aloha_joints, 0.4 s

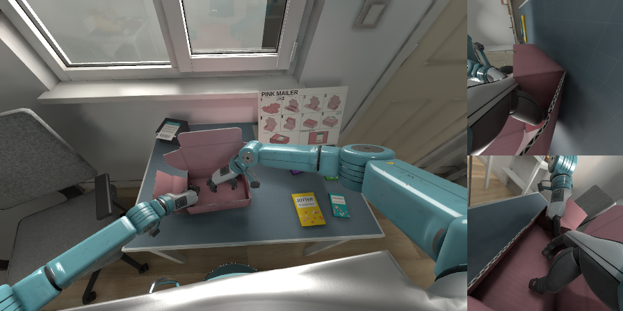R joints 61 22 -89 76 82 -41 -39, 442 -19 33, 0 -4 -100, 8 100 -4, 57, tips 15 11 124, 21 83 125, 4 83 125. L joints 20 38 -57 96 18 -16 -46, 459 116 26, 76 0 -65, -1 100 0, 0, tips 13 -39 124, 21 -51 125, 5 -51 125. Torso joints 327. Base. Camera 135 -11 654, 60 -9 -80, -15 -99 0
[0.356, 0.658, -0.991, 1.681, 0.319, -0.272, -0.801, 0.00, 0.013, -0.039, 0.124, 0.021, -0.051, 0.125, 0.005, -0.051, 0.125, 1.060, 0.381, -1.557, 1.328, 1.437, -0.717, -0.686, 0.59, 0.015, 0.011, 0.124, 0.021, 0.083, 0.125, 0.004, 0.083, 0.125, 0.327, 0.000, 0.000, 0.000]

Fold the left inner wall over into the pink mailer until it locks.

[0.355, 0.656, -0.991, 1.668, 0.313, -0.255, -0.807, 0.00, 0.017, -0.074, 0.105, 0.019, -0.027, 0.113, 0.005, -0.041, 0.119, 1.005, 0.365, -1.554, 1.259, 1.447, -0.678, -0.762, 0.59, 0.015, 0.012, 0.124, 0.021, 0.083, 0.125, 0.004, 0.082, 0.125, 0.326, 0.000, 0.000, 0.000]
